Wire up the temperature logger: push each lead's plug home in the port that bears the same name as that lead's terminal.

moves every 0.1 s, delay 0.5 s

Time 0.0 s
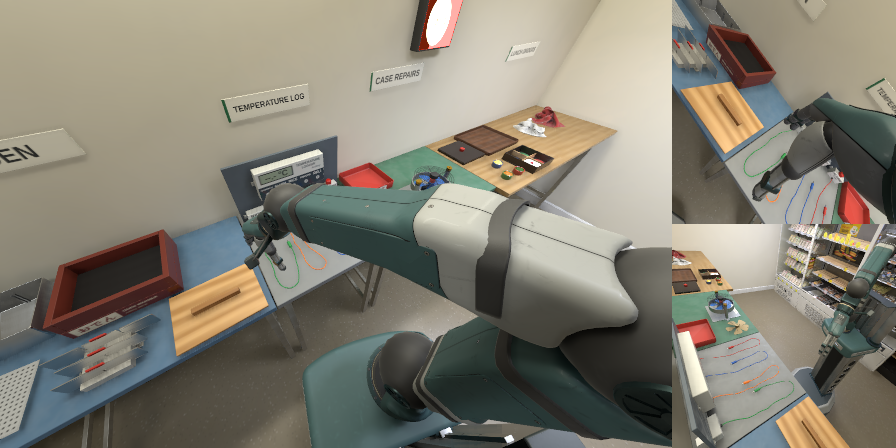C547 R460616332500600499424500565096t515488623i521606624m504606625e549538262

hold
B502500505
B507500519
B514500537
B520501552
R499500500 B523501561
B524501564
B523501560
R500500500 B520501552
B514501537
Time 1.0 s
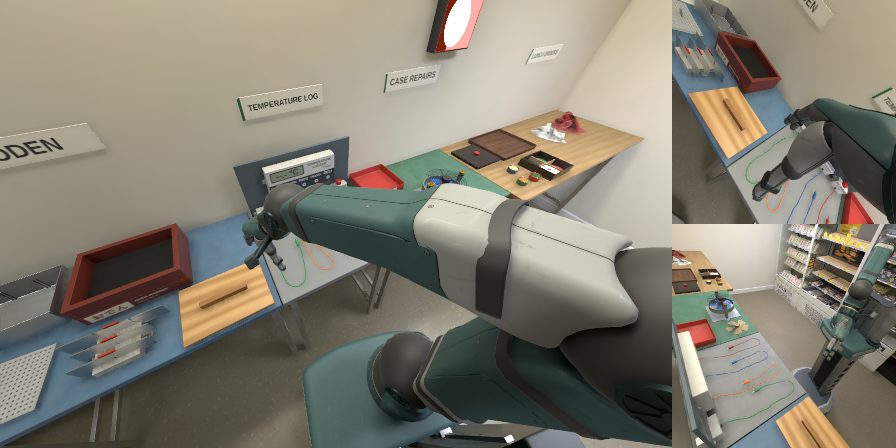C547 R460616332500600499424500565096t515488623i521606624m504606625e549538263

B507500519
hold
R501500500
hold
hold
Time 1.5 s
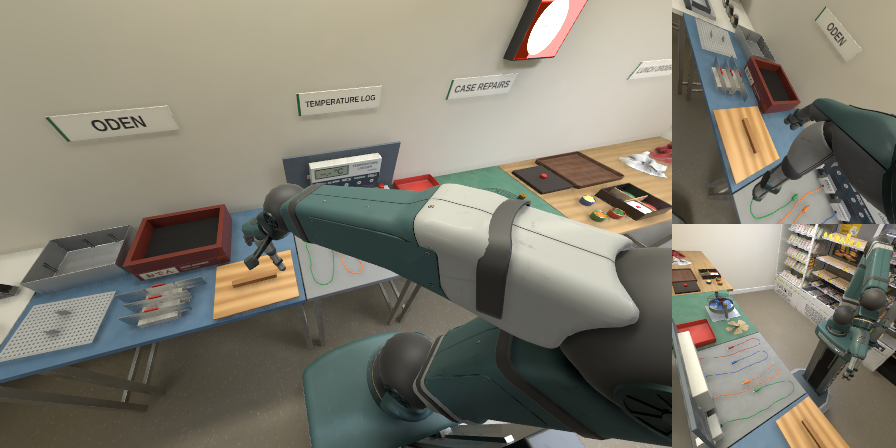C547 R460616332500600499424500565096t515488623i521606624m504606625e550538262

hold
hold
hold
Ri499500500m500492500
Ri497500500m500470494
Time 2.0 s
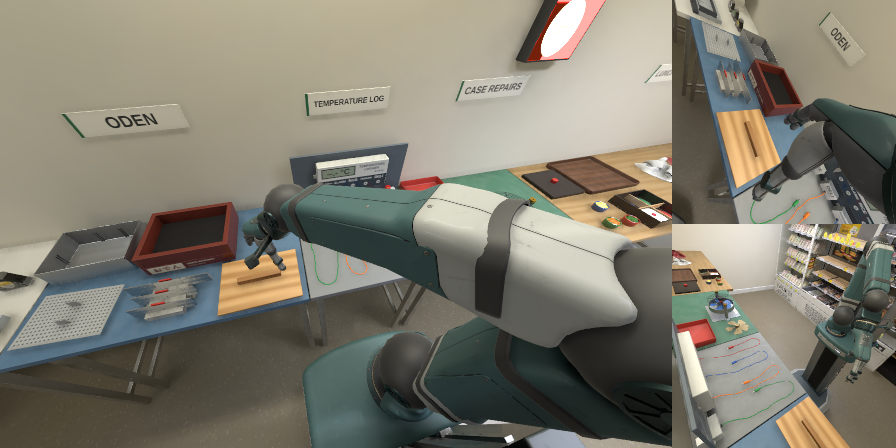C547 R460616332500600499424500565096t515488623i521606624m504606625e549538262

Ri495500500m501447474
Ri495500500m502448453
Rm502469457
Rm501490474
hold
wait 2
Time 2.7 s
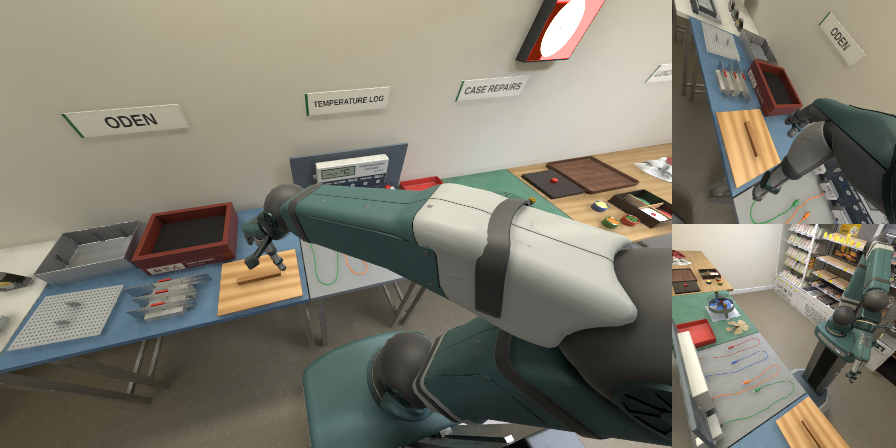C547 R460616332500600499424500565081t515488623i517605624m505563610e549538263

hold
R505504508497503497500t500505502i500490502
R512508516494507494500t500511501i500483498
R519512524495511497500t500512501i500484497
R526515528499514502500t500512500i500487489
R529515527501516505500i501488484
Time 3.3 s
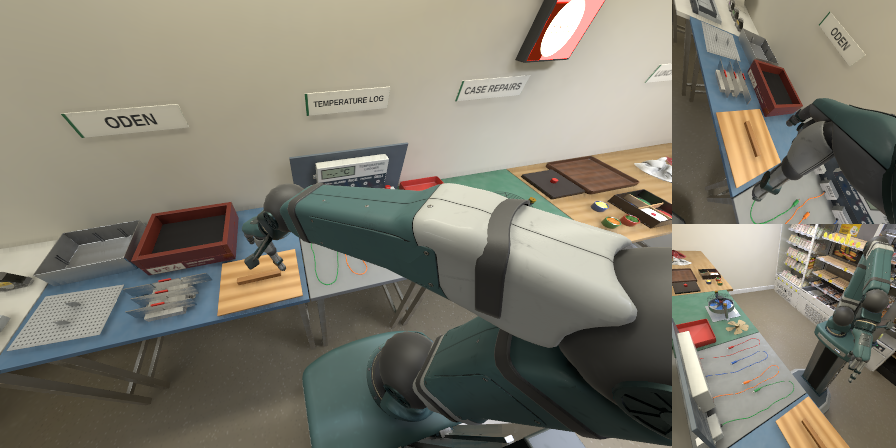C547 R460616332500600499424500565072t515488623i515605624m506544575e549538263

R529514526501517506500i501489487
R527514526501517506500t500500497i501495493
R526513525502517506500t500505493i500498498
R525512524501517507500t501511486i500498500
R525513524500517506500t500511484
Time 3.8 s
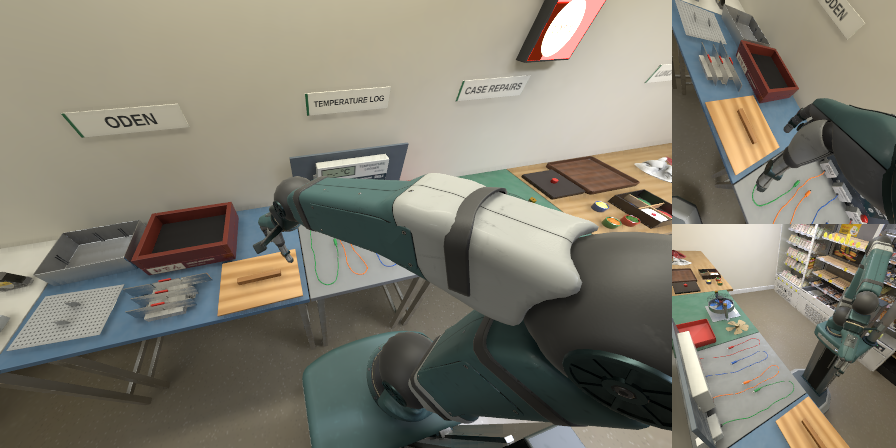C547 R469622342501600493437506577046t515502627i515583618m506544575e544537264

R524513524500517506500t500509488
R524512523500517507500t499501501i500497499m500500499
R524512523500517507500t500508501i502489496m500500497
R524513523500517507500t500503497i500497499m500500499
R523513522500516507500t501511493i501493498m500500498
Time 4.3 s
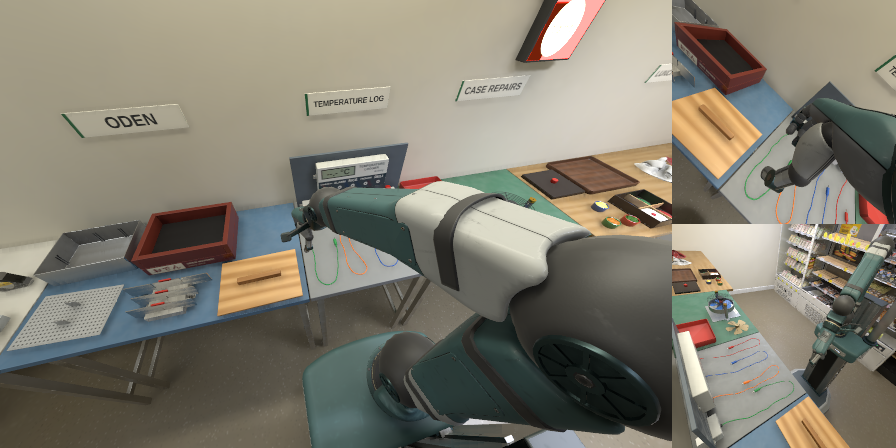C547 R481629355487599496465499594031t516513615i516574607m506544575e541536265

R523512522500516507500t502515492i502491497m500500497
R524512522501516508500t500497500i499506502m500500502
R524513523501516508500m500500502
R525513524501516508500
R525513525501516508500m500500501
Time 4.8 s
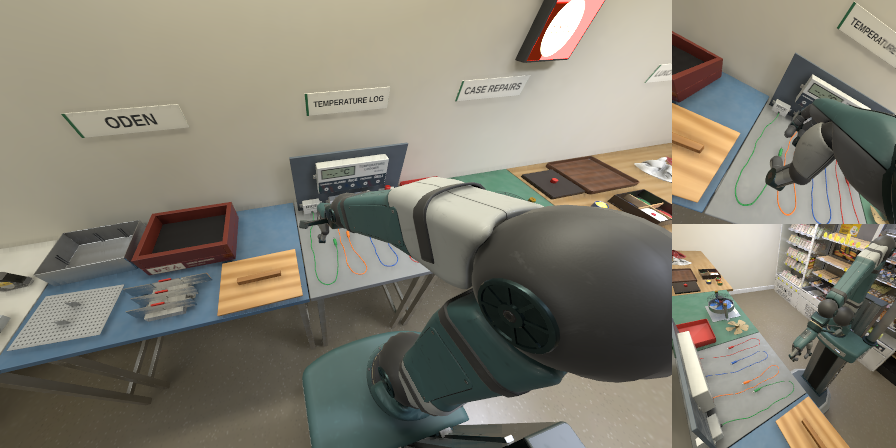C547 R492636367473596501496498600019t516522608i517568606m506544573e537536272

R525515525501516508500
R526518525502516509500
R527523527502516509500
R527528529502515509500
R525535529502513507500
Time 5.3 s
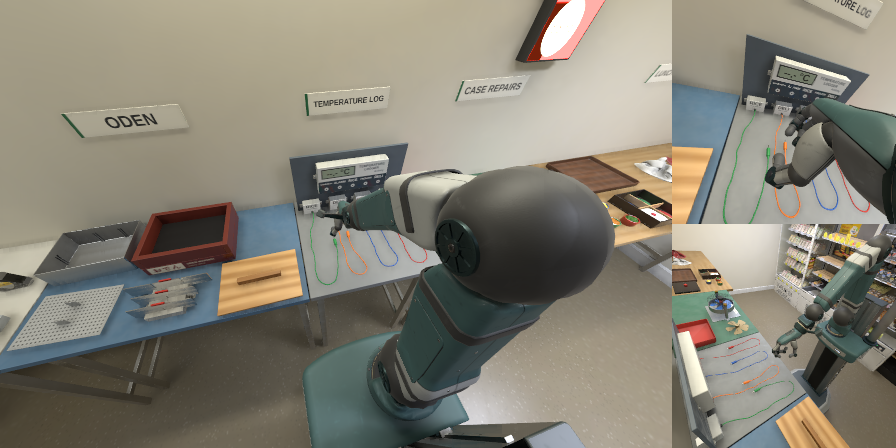C547 R504643380461591512526499596022t516521606i517573608m506544573e534536284

R522540527502511506500
R517544523502508505500
R512547519501505503500
R507546514501503501500
R503542510
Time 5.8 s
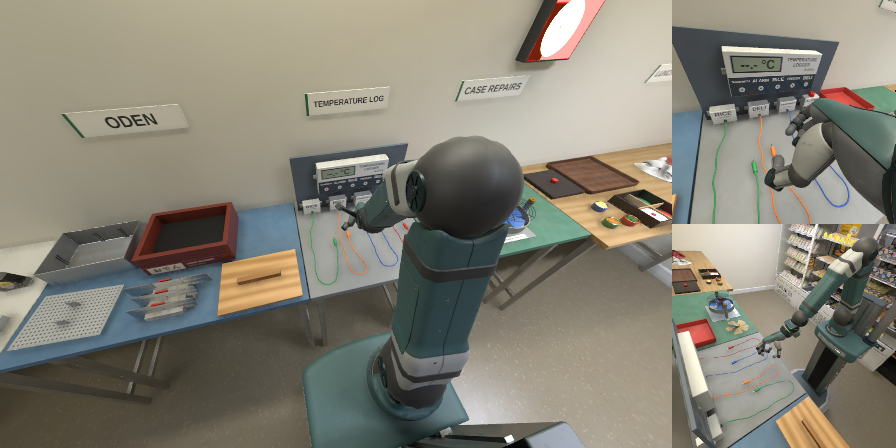C547 R516655395452583527553503585023t516520607i517573608m506543574e534542306

R501536507
R500530505
R499522503500500500500
R499515501
R500508501
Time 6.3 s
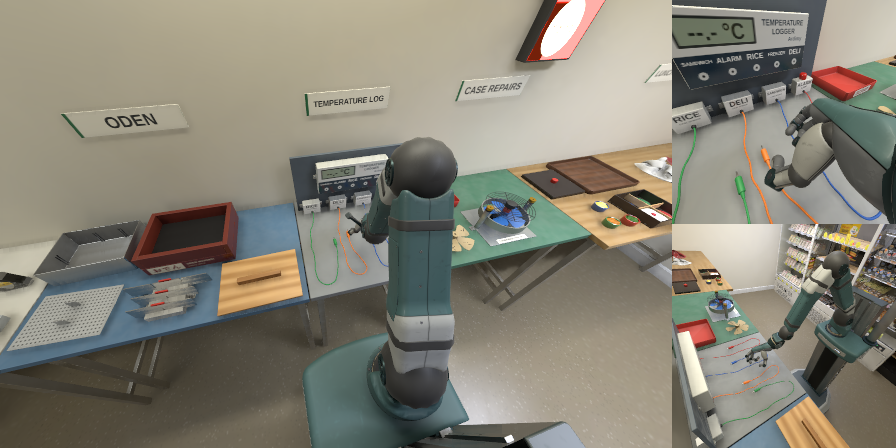C547 R522679406450580534562505579023t516520607i517573608m506543574e534558331

R500503501
R500501500
hold
hold
hold
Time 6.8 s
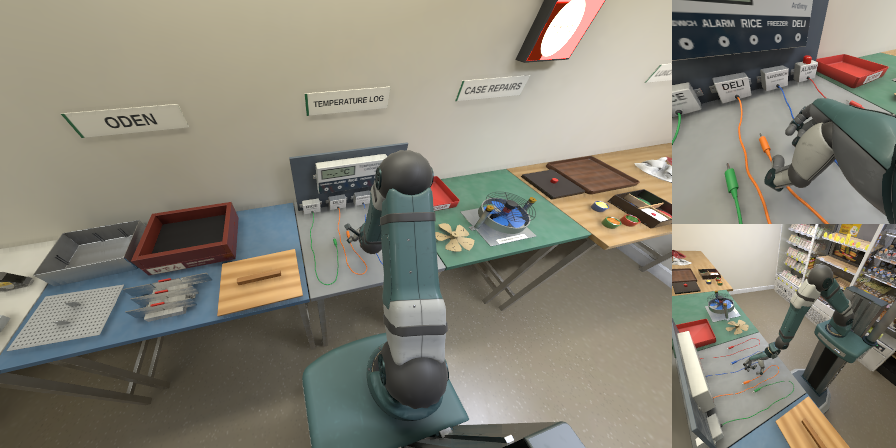C547 R522692408450580534561505579023t516520607i517573608m506543574e534567339

hold
R496502507500499500500
R491505514500498500500
R489509517500498500500
R490512517500498500500
R492516513
R495518508500499500500
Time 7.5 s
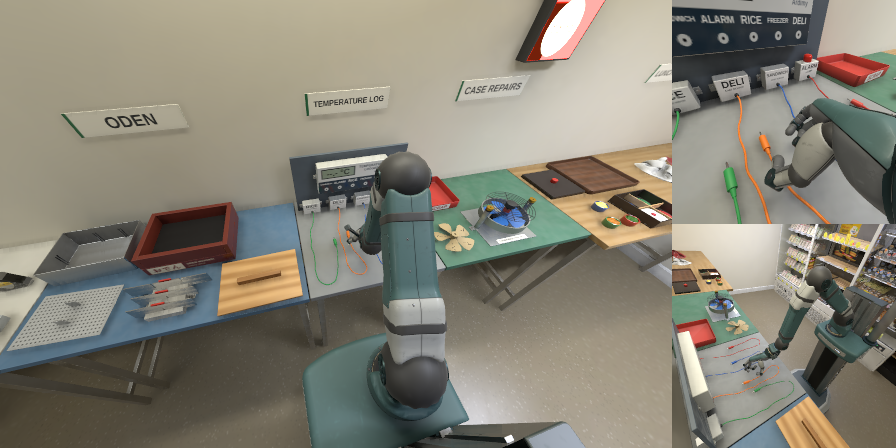C547 R521693409450580534561505579023t516520607i517573608m506543574e533568340

R498515505
R499511502
hold
R500502500
hold
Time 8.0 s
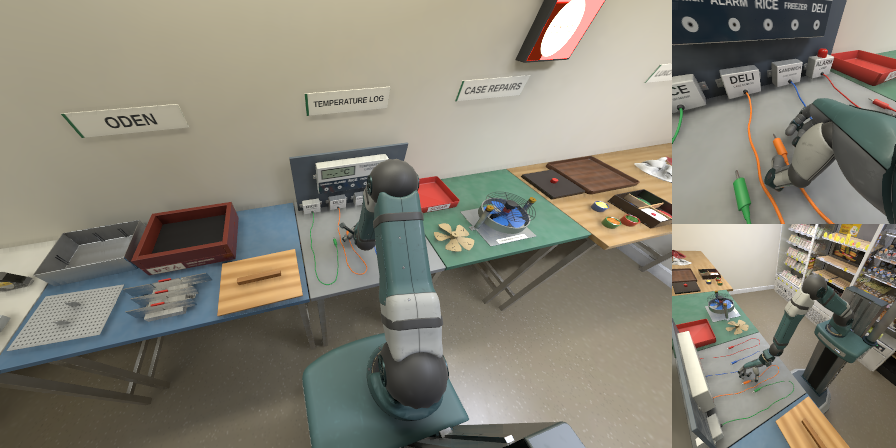C547 R516700417449580532559506581023t516520607i517573608m506543574e531576345

hold
Rt501505500i500496501
hold
Ri500495500
Rt500503500i500495500
Rt500502500i500495500
Ri500495500
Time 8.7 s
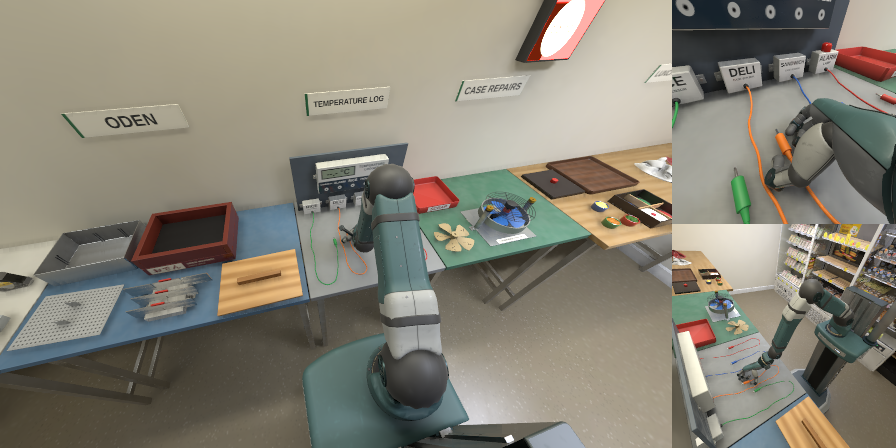C547 R516703418449580532558505581023t516520607i517573607m506543574e531578347

Rt501502500i501495500
Rt501503500i501495500
Rt500504500i500495501
Rt500504500i500495501
Rt500504499i500495500
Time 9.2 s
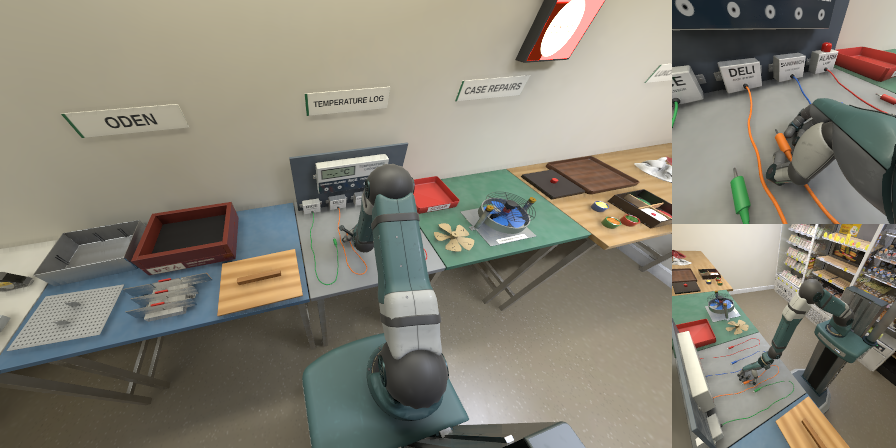C547 R516703418449580532558505581013t517526607i517566608m506543574e530578347

Rt500499499i500499499
Rt500503498i501496497m500500499
Rt501508496i502492495m500500497
R500500500t501509496
Rt501503499i501496498m500500497
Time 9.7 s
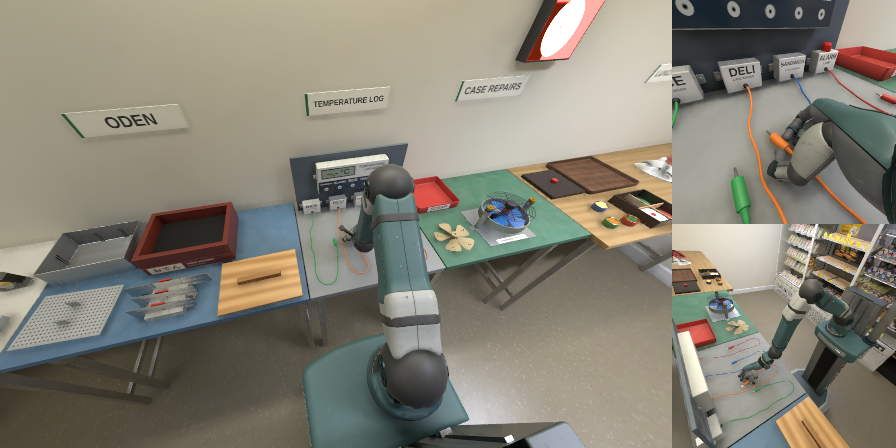C547 R516703417449580532558505581006t517530607i518559608m506543574e530578347

Rt500503499i500495498m500500497
Rm500500497
Rt500503499m500500497
R500499500t500504498i501493497m500500497
R500491500t501506498i502491496m500500497
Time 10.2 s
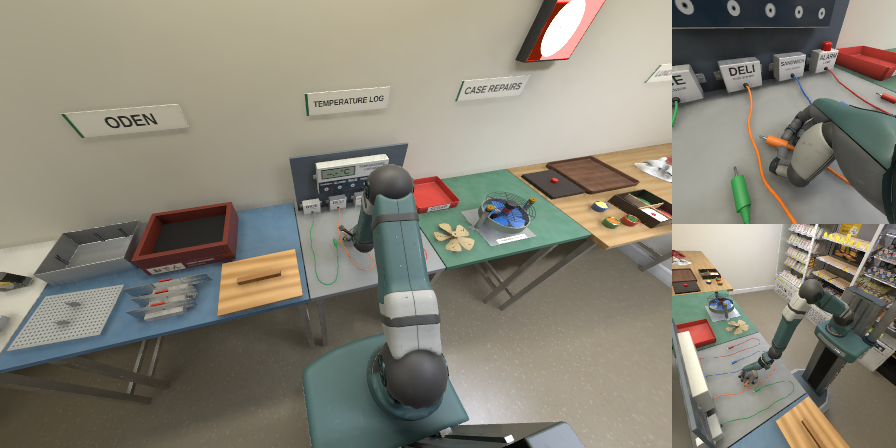C547 R516703417449580532558506581002t518533605i519557607m506543571e530578347

R501481500t501506497i502491495m500500497
R503469500t501507497i502490495m500500497
R505459501500501500500m500501498
R508454502497504503500
R511452503493508506500t501508496m500501499
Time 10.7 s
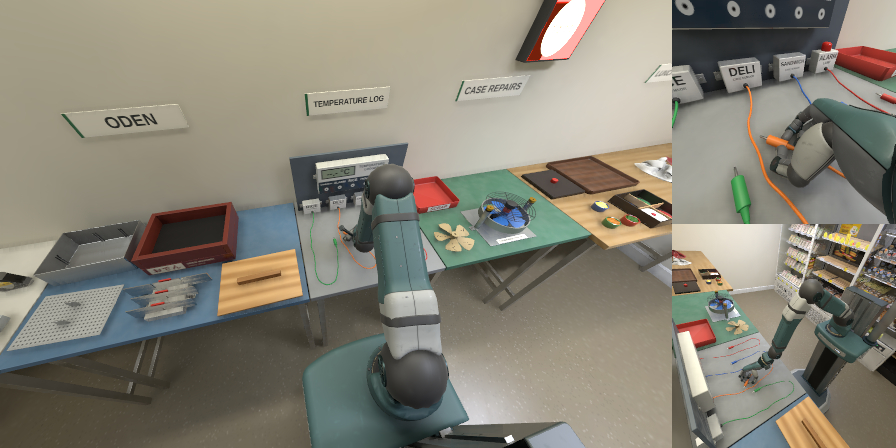C547 R516702417449580532558506581001t517534606i518558608m506543567e531577346

R515459506491511507500
R519468509491513508500i502489494
R521478512491514508500i501490494
R523485514490514508500i501490494
R524490515491514507500
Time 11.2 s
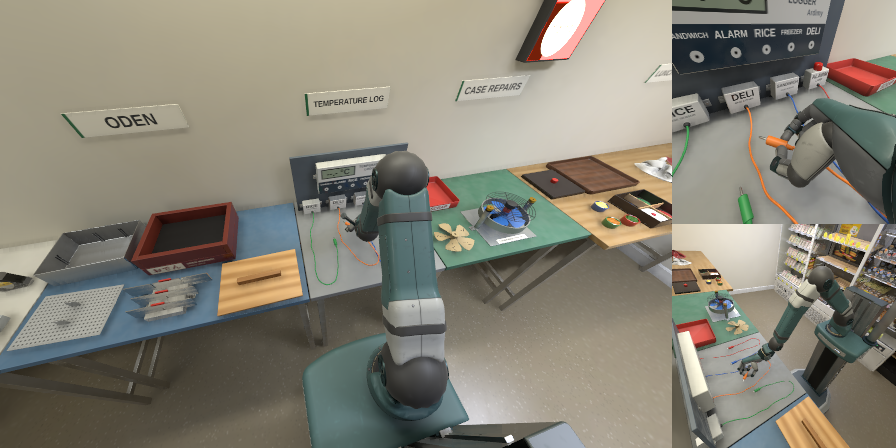C547 R519682418448579532562510578002t517534606i519557609m506544563e533561333

R525494516491514507500
R527497517491515507500t502510495i503488493
R529499518492515507500t501509496i502489494
R531500521492515506500t502511494i502487492
R533500525492514505500t502513493i500486491
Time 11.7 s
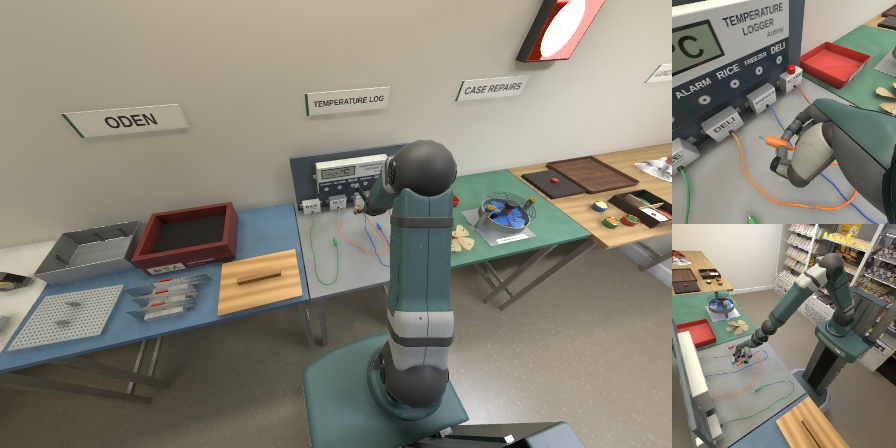C547 R529668424444576532576532557002t517534606i518557609m506545563e538556329

R532501529495511504500t503514492i504485490
R529501531498508502500t503516491i504483489
R521501531499505501500t503518489i504482487
R513500528
R505500522
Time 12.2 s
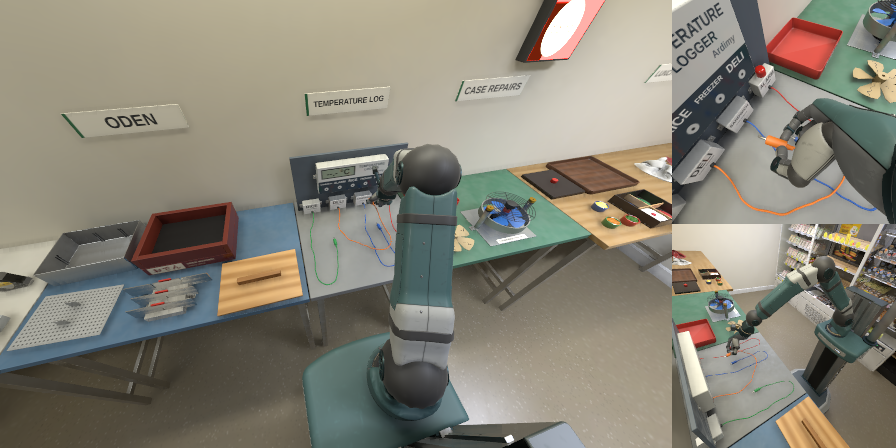C547 R544667434444575535583549527001t517534606i518557608m506545563e543563336

R500500515t503518490
R499500509t503516491i504483489
Rt502512494i503486492m500501499
R500500501t501508496i502490494
hold
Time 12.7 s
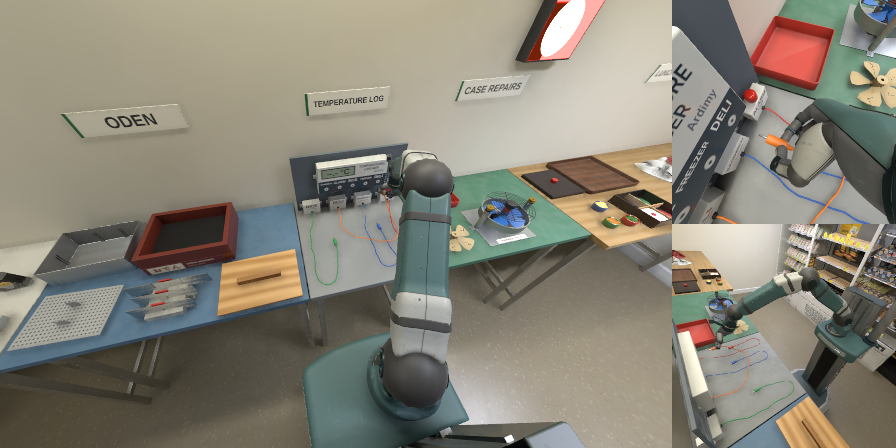C547 R555667450445574538583553516001t518534606i519557608m506545563e547576344

hold
hold
hold
hold
R500500501500499500500
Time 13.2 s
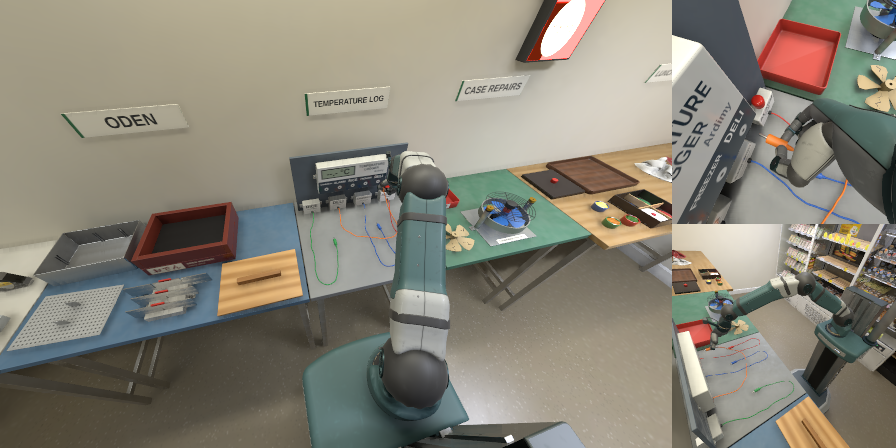C547 R555667454445574538583553517002t518534606i518557609m506546562e547578346

R499499504500498499500
R498499507500497499500
R498499509500497499500
R498499509500497499500
R498499507
R499499506
R499500506
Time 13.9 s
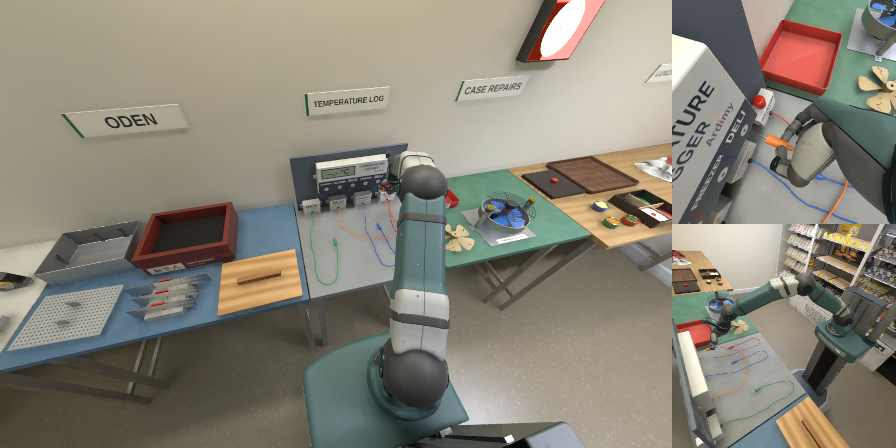C547 R555667455445575537583552518002t518534606i518557609m506546562e547579347

R499500506
R499500506
R499500505
R499500504m500499501
Rt503511494i503488492
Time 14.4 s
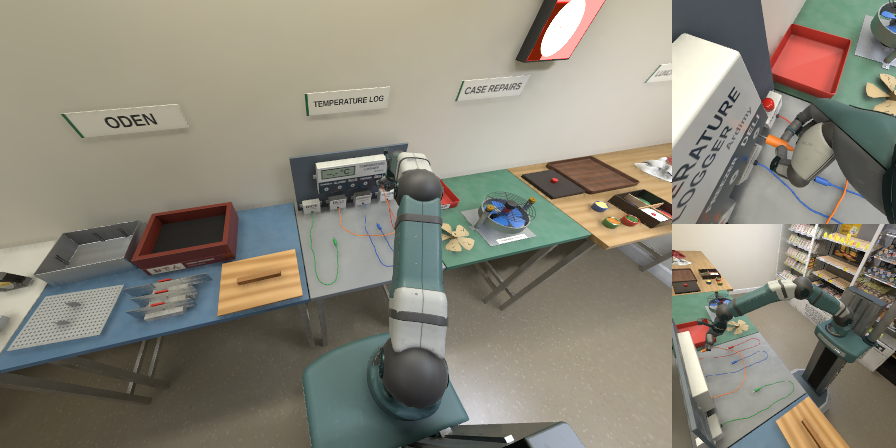C547 R554667459445575535583551521002t518534606i518557609m506546562e547583349

R499500501t503512493i503486491
Rt503514492i504485490
Rt503516491i504483489
Ri504484489
Ri504483488
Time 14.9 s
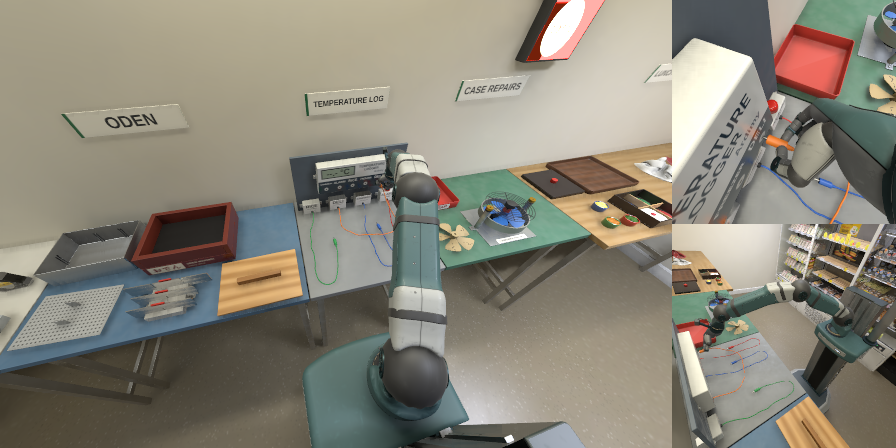C547 R553667461444575535583551521002t517534606i518557609m506545562e547586350

Rt503518490i504482487
Rt502514492i503485490m500501499
Rt502510495i503488493
R499500501t502513493i503486491
R499500502
R499500504i503485490
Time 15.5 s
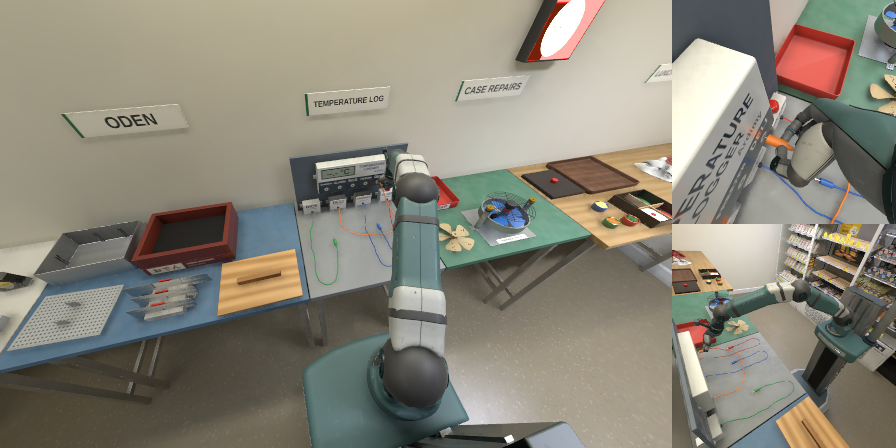C547 R553667461444575535583551521001t518534606i518557608m506545563e547586350

R498499505t503516491i504483488m500500501
R497499505500500500500t503519489i504481486
R497499506t504521487i505479484
R497500507t505523486i506477482
R496499508500500500500t505524485i506476481
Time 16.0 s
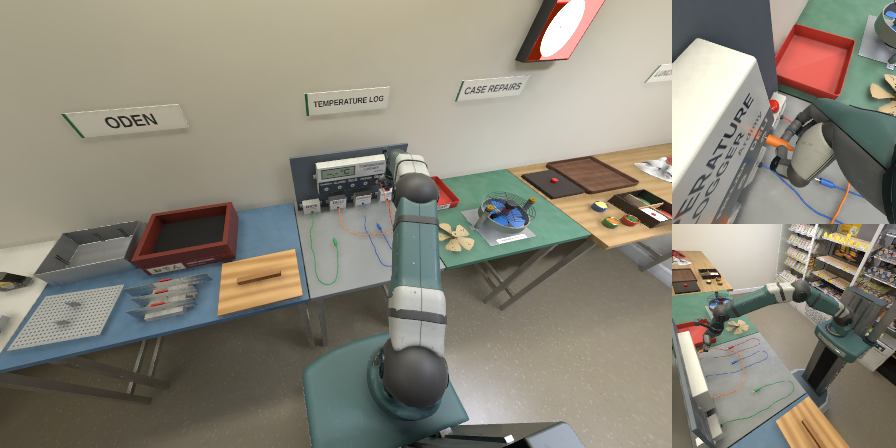C547 R553667462444575535583552521002t517534606i518557608m506546562e547586351

R496499508
R497499508t505524484
R496499509
hold
R497499508
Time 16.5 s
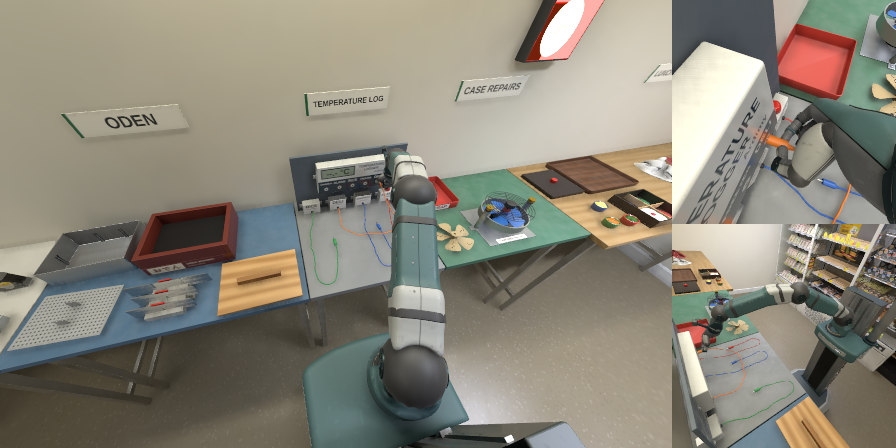C547 R553667464444575535583552520001t516535606i518557608m506546563e546589352

hold
hold
R498499504
R499499501
R500500499
R500500498
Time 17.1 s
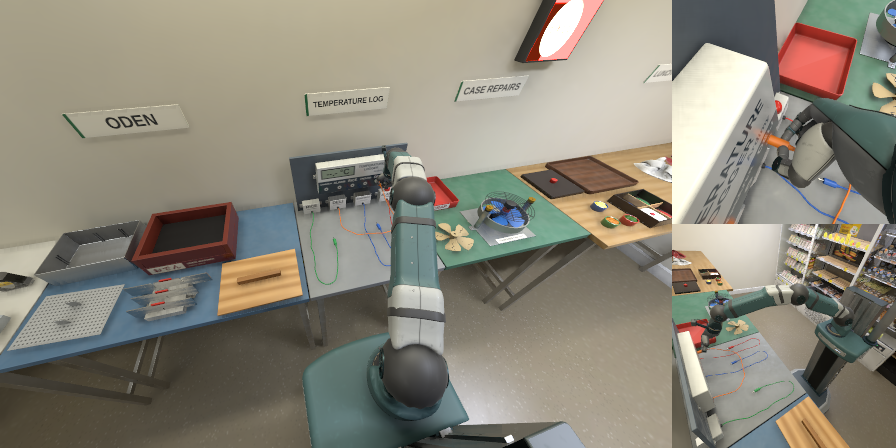C547 R552667464444575535583553520001t516535605i518557609m506546563e546590353

R500499498500500500500
hold
hold
hold
hold
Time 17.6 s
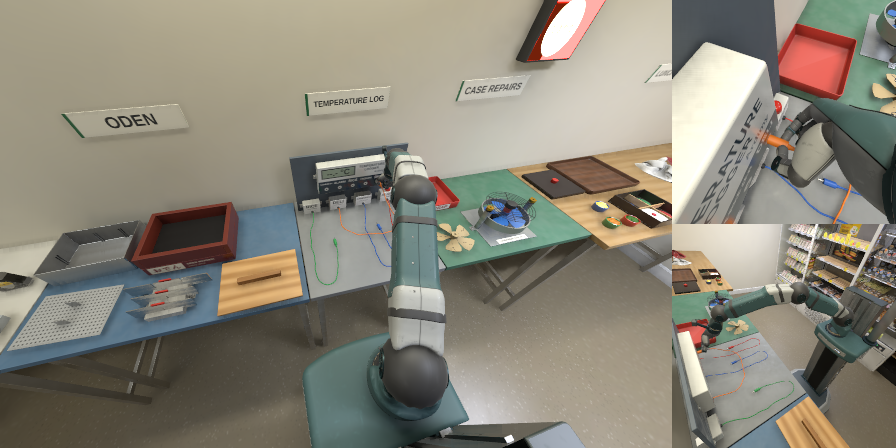C547 R553667463444575536583552520001t517535606i518557609m506546563e547588351

hold
Rt501513493i503486492
Rt500500499i500499500
Rt500498500i500502500
Rt500496500i499504500
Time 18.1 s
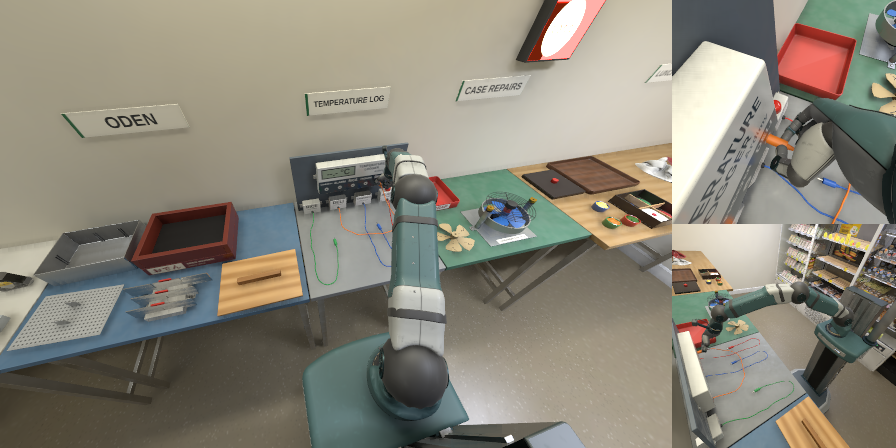C547 R553667463444575536583552520001t518535606i518557609m506546563e547587351

Rt500490500i499511499m500499503
Rt499488501i498514498m500498507
Rt499493501i499509499m500498507
Rt500499500i500502499m500499507
R500499500m500500505
R502497498
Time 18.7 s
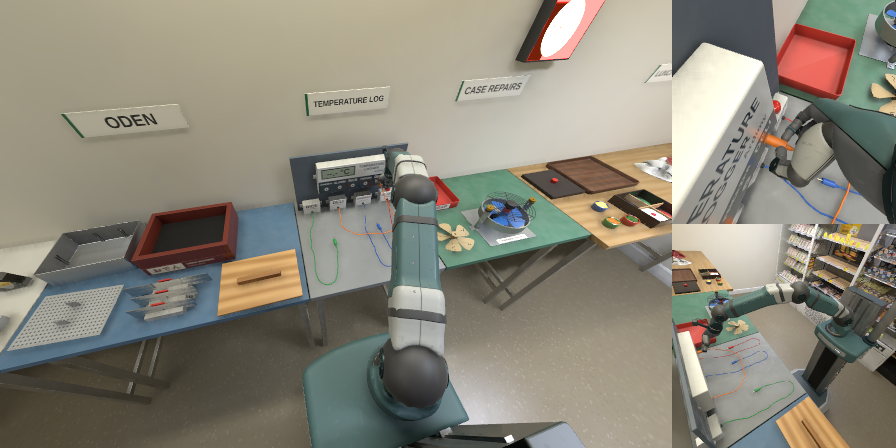C547 R553667463444575536583552520009t517530606i518562609m506545563e547587351

R504493496m500500502
R506490495500501500500
R508486493500502500500
R510483491
R509486483
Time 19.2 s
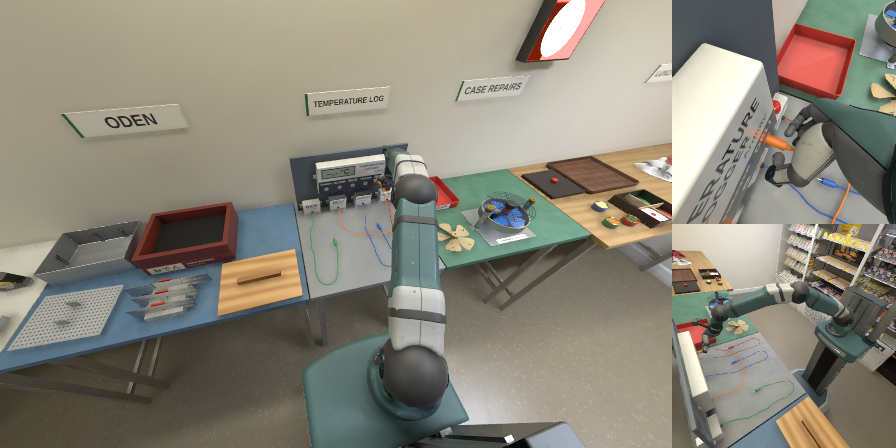C547 R553666462444575536583552520017t517524606i517570608m506543573e547587351

R506495471502499498500
R503502461505495496500
R503505457507491493500
R503507458508489491500
R502509462509488490500
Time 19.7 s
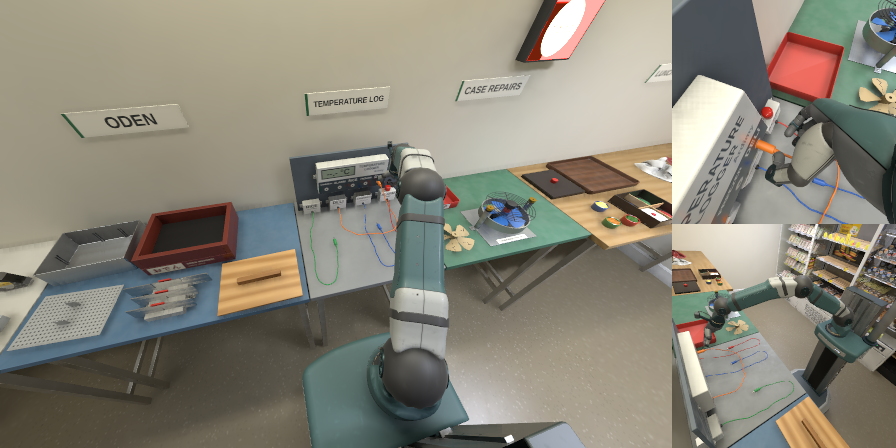C547 R558659457445575537584552518017t517524606i517570607m506543574e548578346

R501512466509489489500
R501515469509489489500
R501520472508489489500
R500527474508490488500
R498534479507491490500
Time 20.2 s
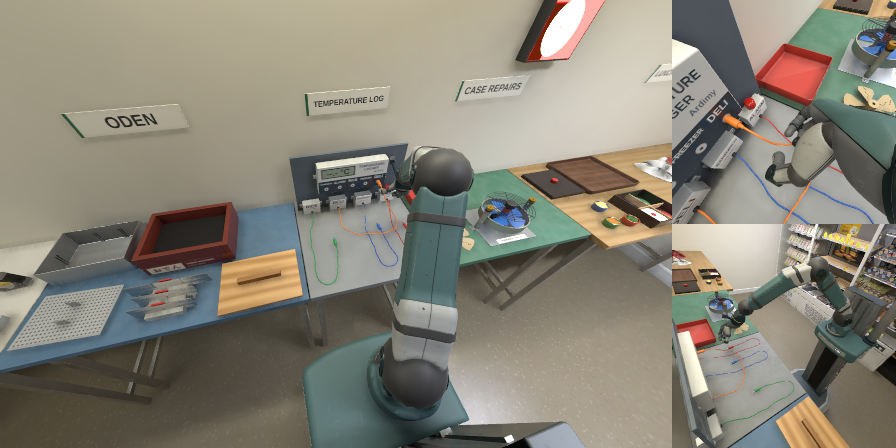C547 R559662436450577539585536538017t517524606i517570607m506543574e548560332

R497538486505493492500
R496538494503496495500
R497534499502498498500
R497526502
R498518502
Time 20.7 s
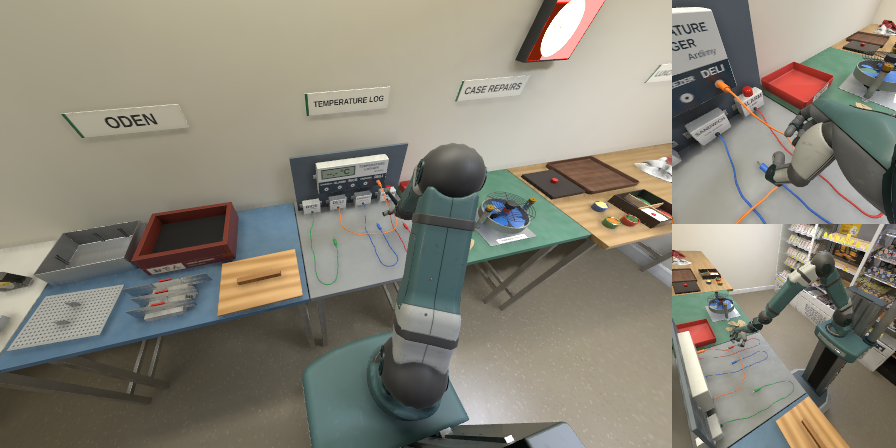C547 R560675421458580543581511558017t517524606i517570607m506543574e549559331

R499511502
R500506501
R500502501
hold
hold
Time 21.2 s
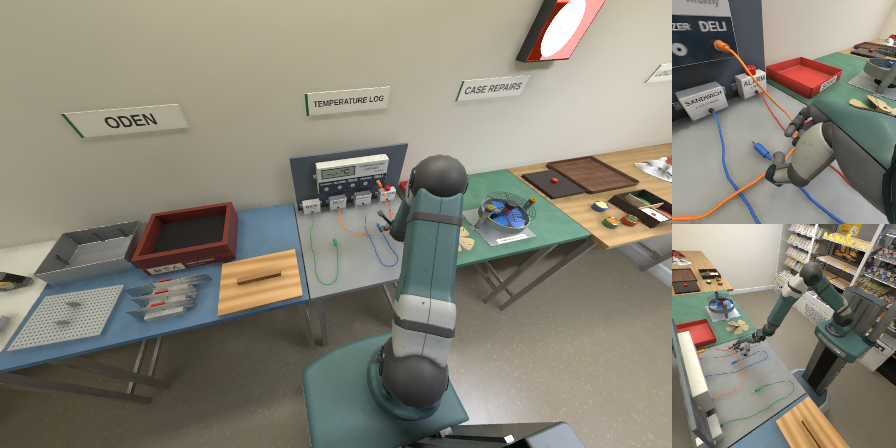C547 R558691420460581544578505562017t517524606i517570607m506543574e550570340

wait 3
R496503506500499500500
R492506513500498500500
R491510515500498500500
R492513514500498500500
R494516510
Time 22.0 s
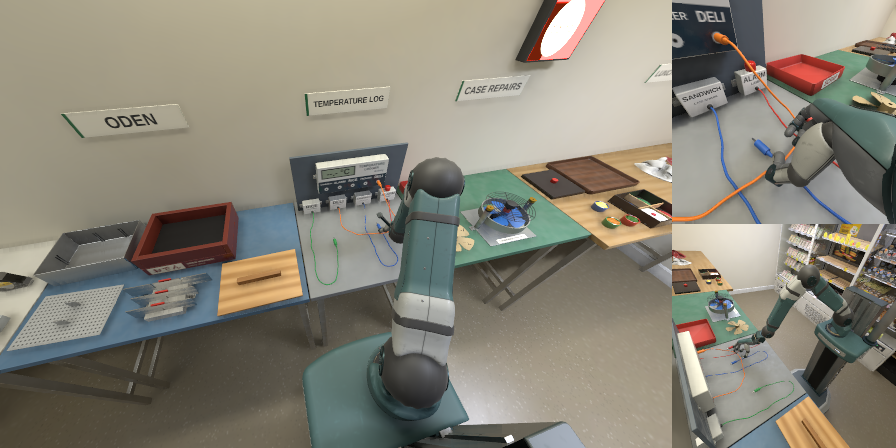C547 R558692421460581544578505562017t517524606i517570607m506543574e550571341

R496516506500499500500
R498513504
R499510502
R500506500
hold
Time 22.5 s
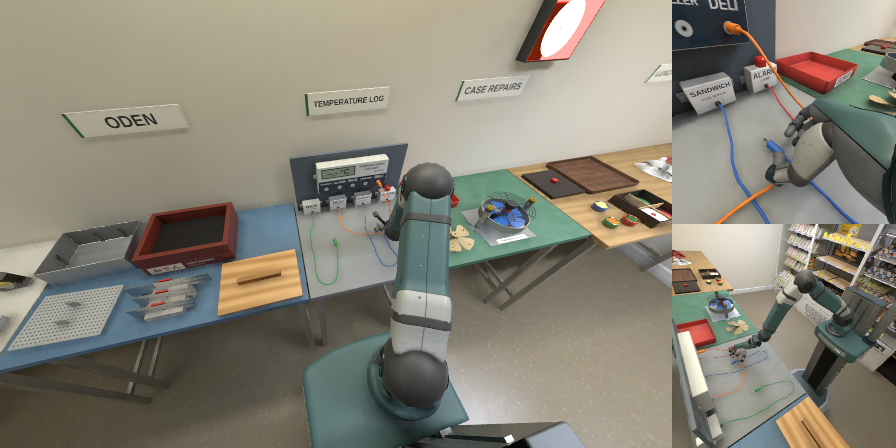C547 R554699427459581542576505565017t517524606i517570607m506543574e549578346

hold
hold
Rt500504500i500496501
hold
Rt500504500i500496501
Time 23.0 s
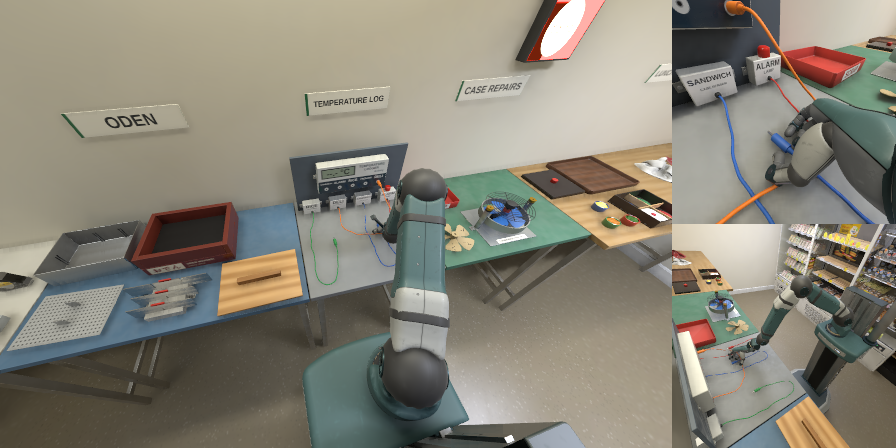C547 R553703428458581542576505565017t517524606i517569607m506543574e549582348

Rt500503500i500495500
R499501500i500495500
Rt500498500i501495500
Rt500496500i501495500
Ri501495500
Ri500495500
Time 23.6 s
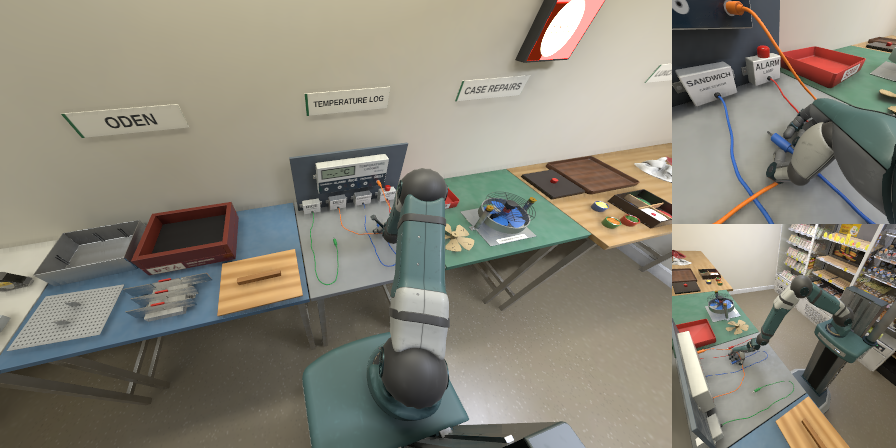C547 R554703428458581542576505565011t517528606i518565608m506543574e549582348

Ri500495500
Ri500495500
Ri501495500
Ri500499500
Rt500504499i500498498
